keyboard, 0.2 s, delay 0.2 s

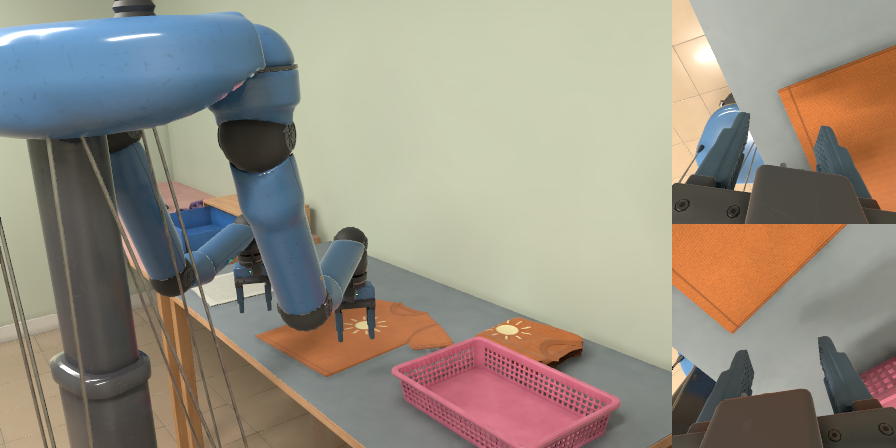R 7 656 1463, 0 100 0, 100 0 9, 63. L -259 666 1703, 0 100 0, 100 0 9, 63. Base. Camera 759, -2 25 97, 100 6 0

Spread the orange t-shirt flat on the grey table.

R> a13 f10 w8 q7 x8 L> d6 f10 w5 q7 x8
